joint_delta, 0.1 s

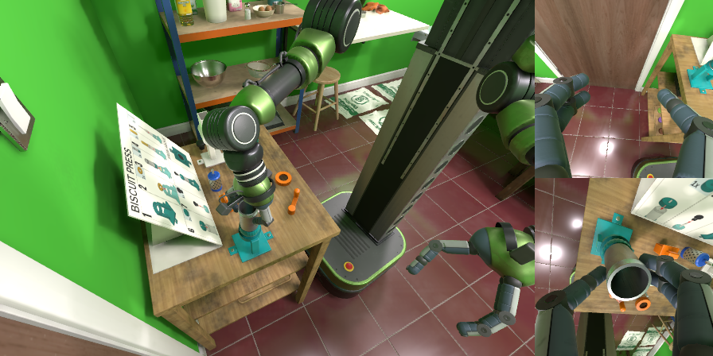R joints -22 33 51 28 -82 91, 609 12 173, 6 -20 -98, 28 -94 21, 39, tips 0 -27 144, 12 26 146, -12 31 147. L joints 51 -14 105 64 -102 19, 439 355 242, 81 -9 -58, -11 -99 0, 82, tips 0 50 146, 12 -49 147, -12 -49 147. Torso joints 817. Base. Camera 743 302 662, -36 -55 -76, -85 53 1

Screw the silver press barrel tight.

R497477538489542607485t500519494i500486496m500480495 L503498502500498498501t500500500i500500500m500500500 B500500500
